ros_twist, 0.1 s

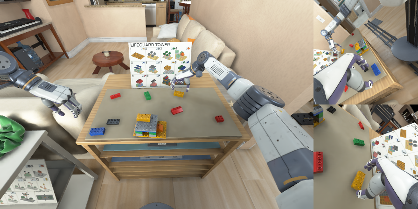R 730 -147 65, 0 0 -100, 34 94 0, 74, tips 15 2 124, 23 91 126, 7 91 125, -10 40 66, -22 39 59. L 438 353 164, 0 0 -100, 0 100 0, 43, tips 15 -18 124, 24 -76 126, 7 -76 125, -10 -41 66, -21 -40 59. Base. Head 0 45. Camera 131 0 521, 71 0 -71, 0 -100 0

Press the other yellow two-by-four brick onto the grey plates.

right_twist: {linear: {x: -0.001, y: 0.002, z: -0.076}, angular: {x: 0.00, y: 0.00, z: 0.00}}
right_gripper: {position: 0.064}
right_thumb: {thumb_x: 0.000, thumb_y: 0.029, thumb_z: 0.000}
right_index: {index_x: 0.000, index_y: -0.021, index_z: 0.000}
right_middle: {middle_x: 0.000, middle_y: -0.026, middle_z: 0.000}
right_ring: {ring_x: 0.000, ring_y: 0.000, ring_z: 0.000}
right_little: {little_x: 0.000, little_y: 0.000, little_z: 0.000}
left_twist: {linear: {x: 0.000, y: 0.000, z: 0.000}, angular: {x: 0.00, y: 0.00, z: 0.00}}
left_gripper: {position: 0.043}
left_thumb: {thumb_x: 0.000, thumb_y: 0.000, thumb_z: 0.000}
left_index: {index_x: 0.000, index_y: 0.000, index_z: 0.000}
left_middle: {middle_x: 0.000, middle_y: 0.000, middle_z: 0.000}
left_ring: {ring_x: 0.000, ring_y: 0.000, ring_z: 0.000}
left_little: {little_x: 0.000, little_y: 0.000, little_z: 0.000}
cmd_vel: {linear: {x: 0.000, y: 0.000}, angular: {z: 0.00}}
head: {pan: 0.00, tilt: 0.00}
